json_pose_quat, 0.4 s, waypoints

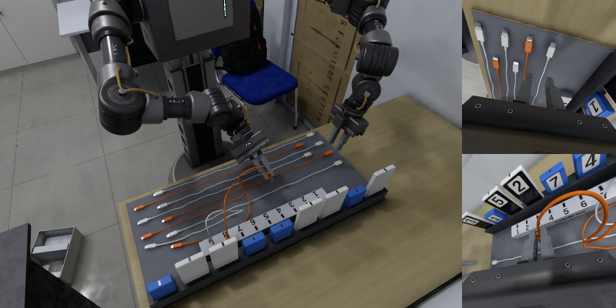R 598 -40 875, 77 19 -60, -5 -93 -36, 8. L 591 230 856, -1 -23 -97, 100 -6 0, 25. Base. Camera 1014 -352 1529, -61 29 -74, 47 88 -5
{"right": {"position": [0.598, -0.040, 0.875], "rotation": [0.154, -0.890, 0.100, -0.418], "gripper": 0.008}, "left": {"position": [0.591, 0.230, 0.856], "rotation": [0.081, 0.722, 0.682, -0.084], "gripper": 0.025}, "base": [0.000, 0.000, 0.000]}

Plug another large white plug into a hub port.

{"right": {"position": [0.655, -0.142, 0.852], "rotation": [0.005, -0.907, 0.032, -0.421], "gripper": 0.000}, "left": {"position": [0.609, 0.258, 0.812], "rotation": [0.007, 0.727, 0.686, -0.008]}}
